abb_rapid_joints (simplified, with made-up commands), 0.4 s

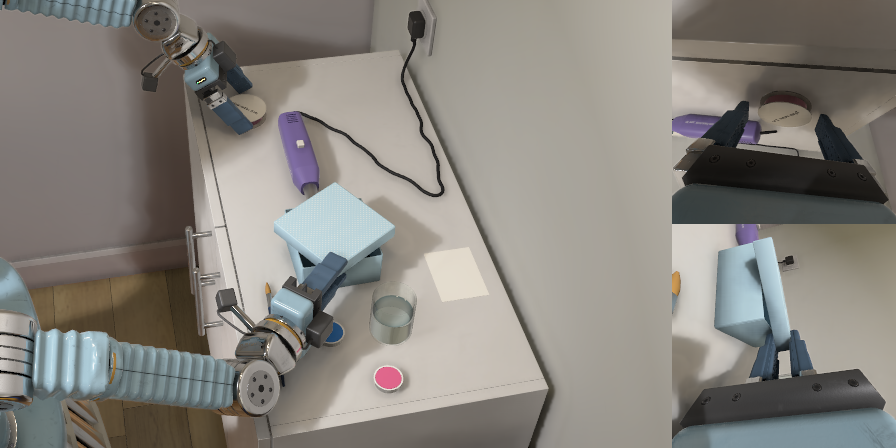R joints 42 12 25 116 100 50 -54, 594 -251 68, 80 59 0, 0 0 100, 20. L joints -22 16 -14 95 -11 39 -9, 610 168 24, 53 -19 -83, 34 94 0, 94. Torso joints 256. Camera 205 -1051 1107, 30 62 -73, 92 -39 5
T_ROB_R: MoveAbsJ [42.3,11.6,24.9,115.8,100.3,50.5,-54.0], v10, fine, tool0;
T_ROB_R: g_MoveTo 19.7;
T_ROB_L: MoveAbsJ [-22.1,16.0,-14.1,94.8,-11.4,39.3,-8.9], v10, fine, tool0;
T_ROB_L: g_MoveTo 93.6;
Set_torso [255.6];

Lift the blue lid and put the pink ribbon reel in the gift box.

T_ROB_R: MoveAbsJ [42.3,11.6,24.9,115.8,100.4,50.6,-54.1], v10, fine, tool0;
T_ROB_R: g_MoveTo 17.6;
T_ROB_L: MoveAbsJ [-22.1,16.8,-14.1,93.9,-11.3,39.4,-8.9], v20, fine, tool0;
